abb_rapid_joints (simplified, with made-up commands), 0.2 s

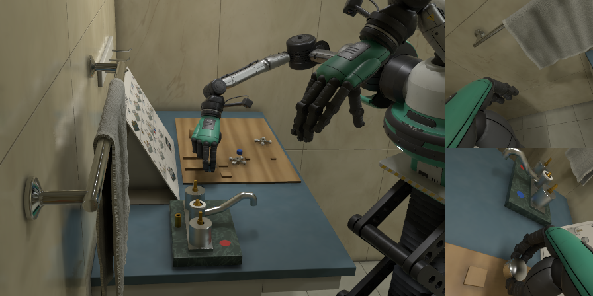R joints 85 87 -91 96 120 -52 -60, 465 -394 52, -1 0 -100, 58 82 -1, 26, tips 15 26 124, 24 67 125, 6 67 125, -10 41 58, -21 41 52. L joints 99 40 -45 93 62 -108 37, 561 206 402, 0 0 -100, -100 0 0, 96, tips 15 12 123, 21 -106 124, 4 -106 125, -13 -107 122, -28 -104 102. Torso joints 212. Base. Camera 1053 780 669, -43 -81 -39, -89 45 5
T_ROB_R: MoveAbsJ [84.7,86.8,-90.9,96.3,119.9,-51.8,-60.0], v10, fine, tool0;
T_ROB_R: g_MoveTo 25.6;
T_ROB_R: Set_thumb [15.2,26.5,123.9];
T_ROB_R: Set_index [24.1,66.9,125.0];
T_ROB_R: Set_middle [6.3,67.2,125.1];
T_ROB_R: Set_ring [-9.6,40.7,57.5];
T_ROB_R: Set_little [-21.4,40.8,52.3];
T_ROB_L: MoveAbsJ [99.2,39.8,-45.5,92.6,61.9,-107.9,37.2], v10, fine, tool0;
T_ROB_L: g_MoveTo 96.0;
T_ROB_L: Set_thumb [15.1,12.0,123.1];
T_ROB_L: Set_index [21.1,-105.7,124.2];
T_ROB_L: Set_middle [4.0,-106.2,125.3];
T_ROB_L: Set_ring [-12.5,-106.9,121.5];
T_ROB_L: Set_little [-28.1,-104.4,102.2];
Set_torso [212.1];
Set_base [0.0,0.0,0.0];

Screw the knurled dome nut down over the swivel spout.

T_ROB_R: MoveAbsJ [87.6,88.3,-86.9,98.0,118.4,-57.7,-55.6], v300, fine, tool0;
T_ROB_R: g_MoveTo 10.9;
T_ROB_R: Set_thumb [17.1,46.8,117.4];
T_ROB_R: Set_index [22.1,56.1,122.1];
T_ROB_R: Set_middle [6.1,57.7,121.8];
T_ROB_R: Set_ring [-10.1,41.2,57.1];
T_ROB_R: Set_little [-21.3,41.8,50.6];
